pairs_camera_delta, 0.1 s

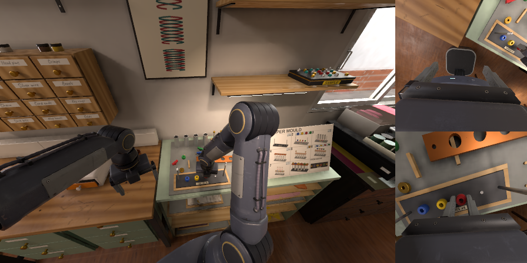R 50 249 771, 2 62 78, 100 5 -6, 26. L -214 194 493, 0 78 63, 88 -30 37, 110. Base. Camera 738, 0 -77 -63

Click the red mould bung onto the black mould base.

R: position x=+1 y=+0 z=+1 grip=-11 | L: position x=+0 y=+0 z=+0 rotation rx=+0.0 ry=+0.0 rz=+0.0 | base forward=+0 left=+0 turn_left=+0.0
